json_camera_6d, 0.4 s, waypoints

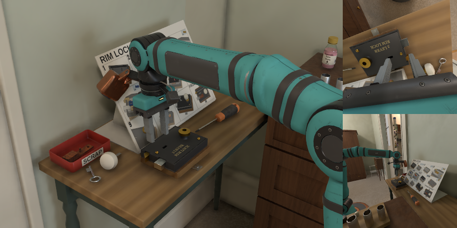R -36 51 1141, 6 89 44, -67 36 -64, 43. Base. Camera 725, 1 -87 -50
{"arm": {"position": [-0.036, 0.051, 1.141], "rotation": [0.736, 0.258, -0.626, -0.674, 0.365, -0.642], "gripper": 0.043}, "base": [0.000, 0.000, 0.000]}

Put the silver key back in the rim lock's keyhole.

{"arm": {"position": [-0.071, 0.070, 1.128], "rotation": [0.990, -0.068, -0.125, -0.075, 0.495, -0.865], "gripper": 0.043}, "base": [0.000, 0.000, 0.000]}
